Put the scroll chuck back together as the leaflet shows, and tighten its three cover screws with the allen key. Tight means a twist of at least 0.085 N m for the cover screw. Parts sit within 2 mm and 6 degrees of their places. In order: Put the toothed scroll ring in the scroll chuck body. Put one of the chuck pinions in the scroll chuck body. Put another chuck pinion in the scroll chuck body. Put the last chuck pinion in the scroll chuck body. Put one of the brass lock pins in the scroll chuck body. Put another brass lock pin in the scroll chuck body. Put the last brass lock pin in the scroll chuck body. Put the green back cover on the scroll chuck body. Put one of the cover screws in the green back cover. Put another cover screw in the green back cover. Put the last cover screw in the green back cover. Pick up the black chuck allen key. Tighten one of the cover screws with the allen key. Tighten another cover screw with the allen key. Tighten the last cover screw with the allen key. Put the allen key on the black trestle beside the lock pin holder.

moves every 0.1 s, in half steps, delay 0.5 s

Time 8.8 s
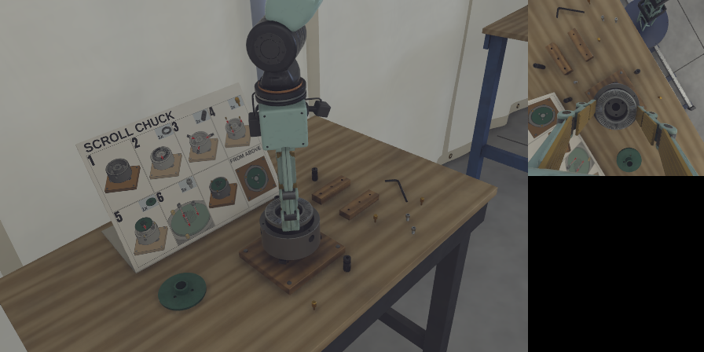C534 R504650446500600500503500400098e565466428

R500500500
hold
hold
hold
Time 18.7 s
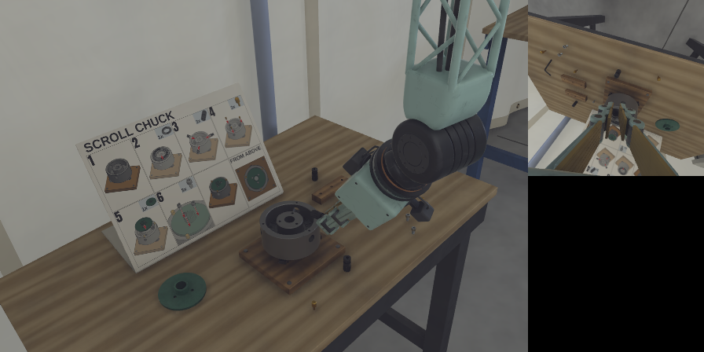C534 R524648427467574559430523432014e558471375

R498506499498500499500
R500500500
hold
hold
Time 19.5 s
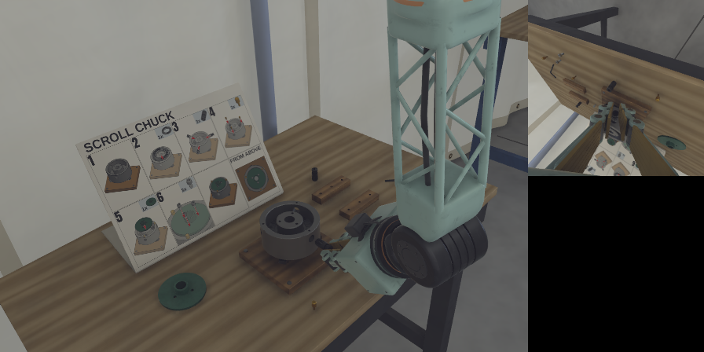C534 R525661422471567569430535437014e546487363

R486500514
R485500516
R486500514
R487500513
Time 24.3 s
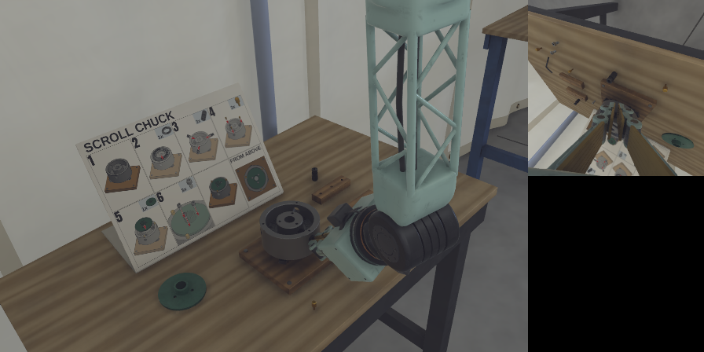C534 R518661429471567569430534438007e544487371

R528498500491532518500
R532498502491534518500
R531500506489534520500
R529504508489532520500
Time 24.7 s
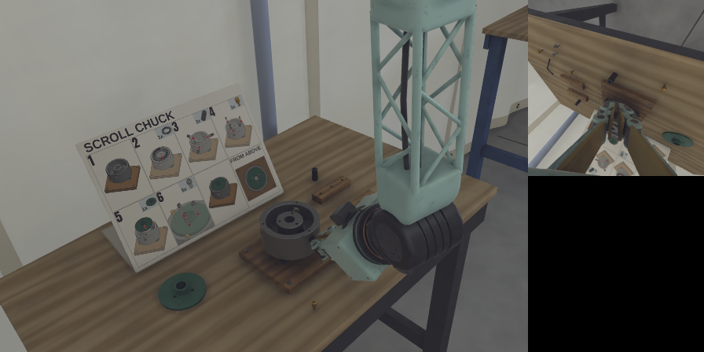C534 R521659427472567569427531440007e547485369

R528506510491530518500
R522508507492528514500
R513510506493522509500
R506510505495516506500
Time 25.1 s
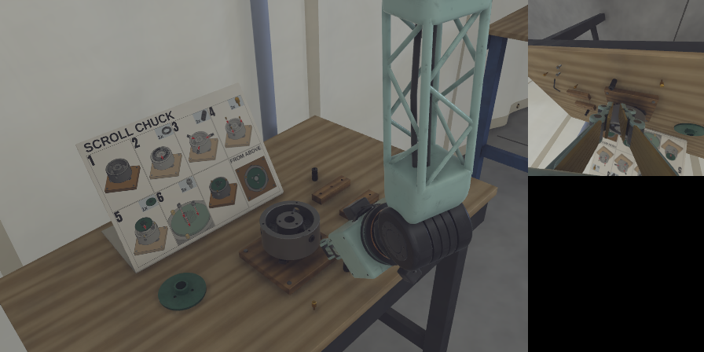C534 R527659426478568570412517456030e548483368

R503508502498508503500
R500504500499504502500
hold
R500500500
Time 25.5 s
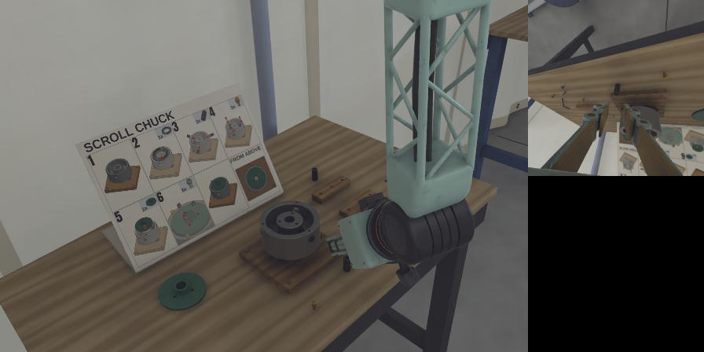C534 R532660428484570570403503475034e548483370

hold
hold
hold
R499514504
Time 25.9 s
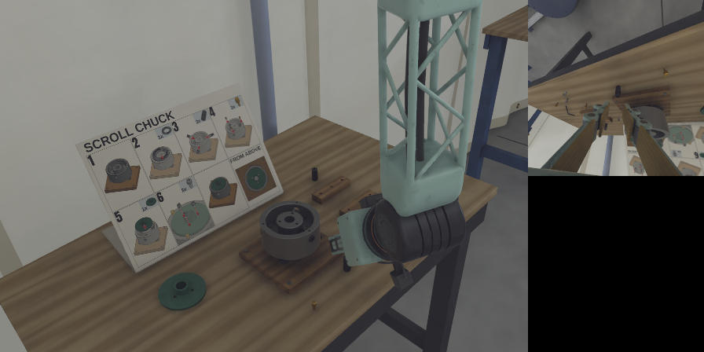C534 R532661428486571569402500480034e547484371

R499528507
R497538510
R498536509
R499528507
R499522504500500500475
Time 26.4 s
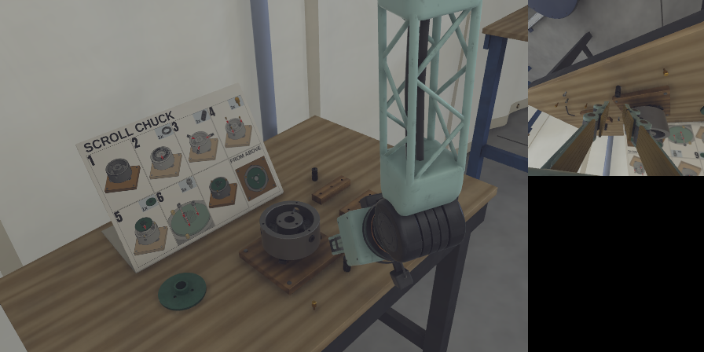C534 R532662429486571569402500480034e547484371

R499512502
R499506502
hold
hold
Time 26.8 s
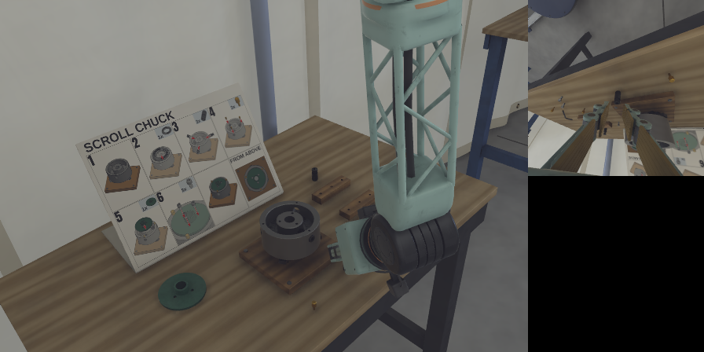C534 R532670431486571569402500480034e541492371

hold
hold
hold
R500478500499500502500
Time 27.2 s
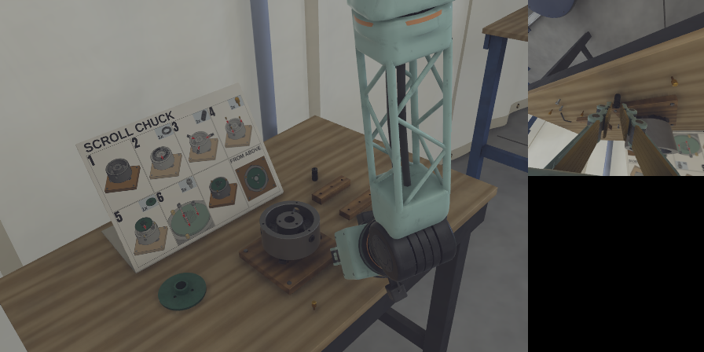C534 R532671431486571569402500480015e540493371

R500454500499500504500
R500428503497500508500
R499416507497502510500
R497420513488506511500
R495434519480510512500
R493452525472512513500
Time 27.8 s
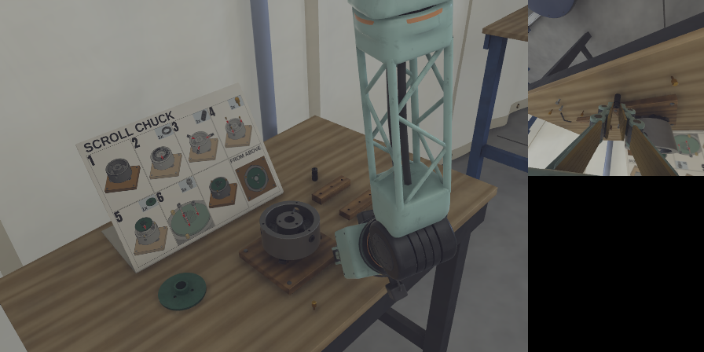C534 R532669431486571569402500480014e543489372

R493462522467514512500
R493466522466514514500
R490468525464512513500
R490468528464512513500
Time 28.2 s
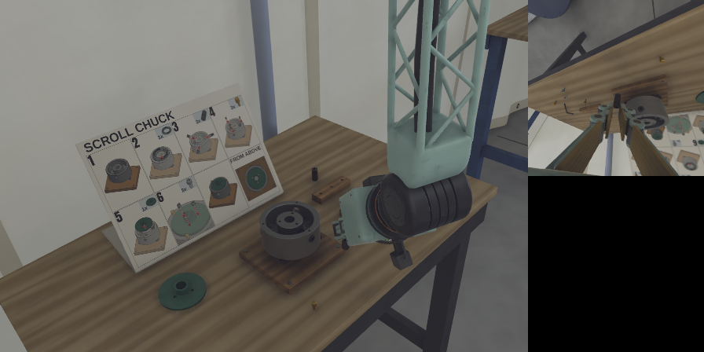C534 R531652432481574565402491483014e558470381

R489468530464512513500
R487470533464512513500
R486474540463510511500
R484478543463510511500
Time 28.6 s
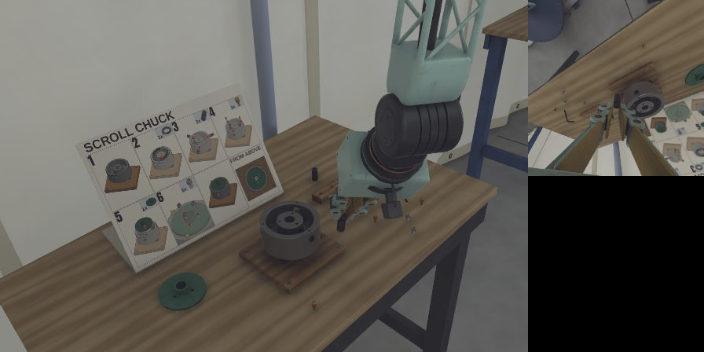C534 R530645437480584550402479496014e573456398

R484482546463510511500
R480486548463510509500
R480490551463508509500
R479498552462508506500
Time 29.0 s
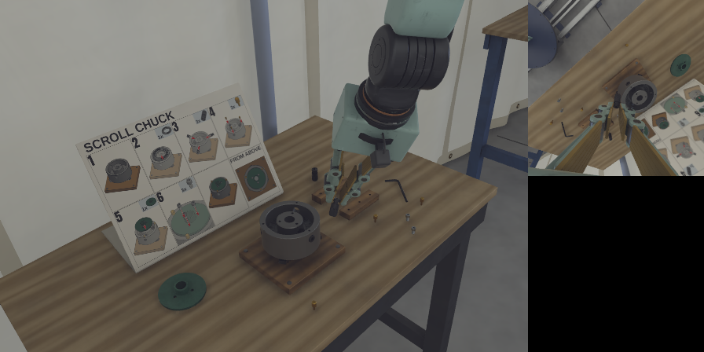C534 R528638444476592530405472510014e587448414

R472500554462506506500
R479516549461502505500
R476520550461502505500
R480528545461500505500
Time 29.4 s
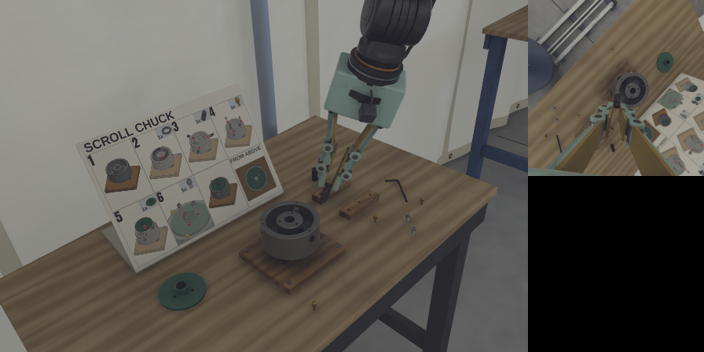C534 R524636453471595507408470525014e593447431

R482534542460498502500
R483540538462494500500
R484542533462492500500
R485546529462492500500
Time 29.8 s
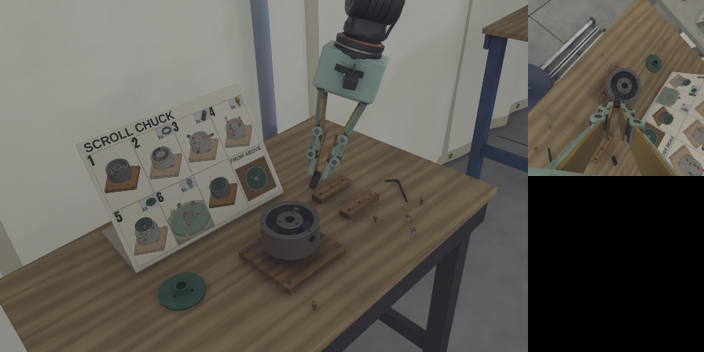C534 R521637463469594483409477535014e591455451

R487548526464492500500
R489554520468492498500
R490558513476492499500
R491556505486496499500
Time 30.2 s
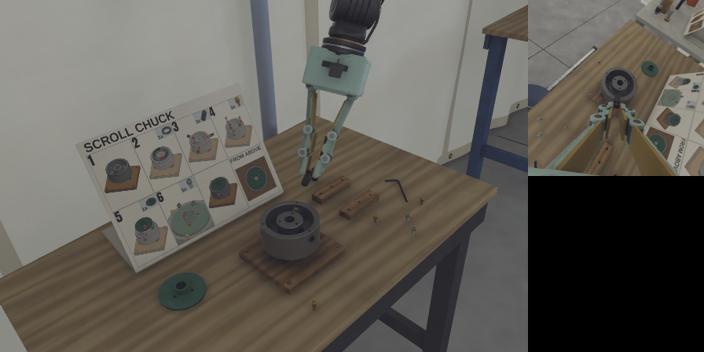C534 R517644471471586457408487537014e584471473

R493546499
R497526495500502500500
R498510496
hold
